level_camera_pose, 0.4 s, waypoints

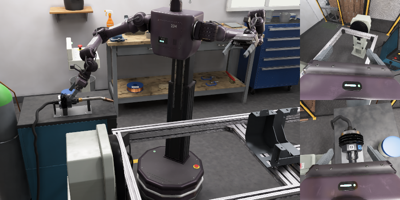R -462 802 1689, -60 79 -15, -24 -1 97, 110. L 412 443 1402, -62 50 -61, -62 17 77, 110. Camera 887, 1 44 90, 100 -2 0
R384700672440579485476499597110 L603611601438550439438517577110

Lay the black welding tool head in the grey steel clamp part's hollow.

R372715670440579484475500597110
